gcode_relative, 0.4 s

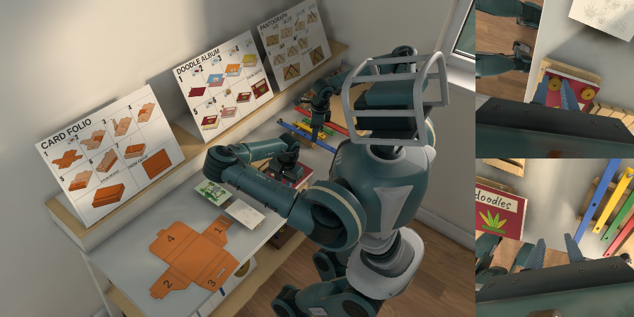R 368 -240 136, 1 0 -100, 51 -86 0, 38. L 322 6 68, -1 1 -100, 100 10 -1, 24. Base. Camera -209 847 1156, 48 -54 -69, -74 -67 1

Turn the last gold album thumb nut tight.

T2 G91 G1 X0.0 Y0.0 Z0.0 A0.0 B0.0 C0.0 S36.7
